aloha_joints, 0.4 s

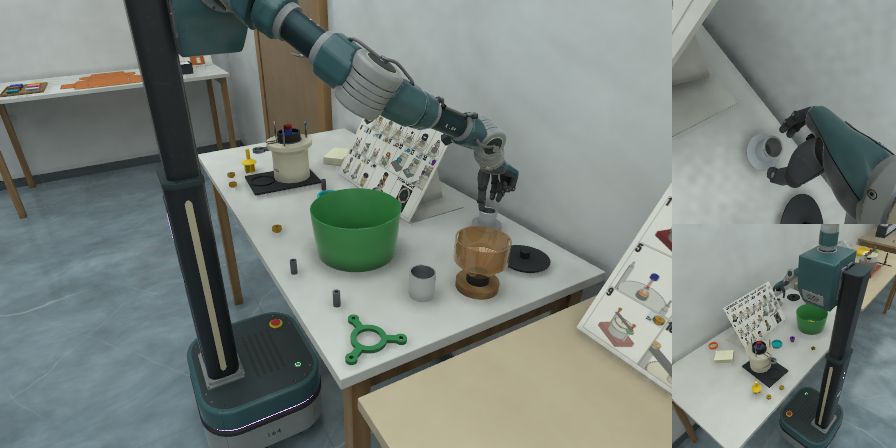R joints 40 48 -59 55 88 -31 -32, 600 -365 824, -1 -1 -100, 93 36 -1, 58, tips 15 10 125, 23 83 125, 6 83 125, -10 41 66, -22 39 60. Torso joints 845. Base. Camera -179 -1136 1333, 36 80 -48, 90 -43 -4
[0.690, 0.838, -1.027, 0.961, 1.543, -0.545, -0.562, 0.60, 0.015, 0.010, 0.125, 0.023, 0.083, 0.125, 0.006, 0.083, 0.125, -0.010, 0.041, 0.066, -0.022, 0.039, 0.060, 0.845, 0.000, 0.000, 0.000]

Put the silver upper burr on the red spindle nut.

[0.697, 0.769, -1.009, 0.860, 1.570, -0.543, -0.639, 0.55, 0.015, 0.013, 0.125, 0.023, 0.082, 0.125, 0.006, 0.082, 0.125, -0.010, 0.041, 0.067, -0.021, 0.039, 0.059, 0.845, 0.000, 0.000, 0.000]
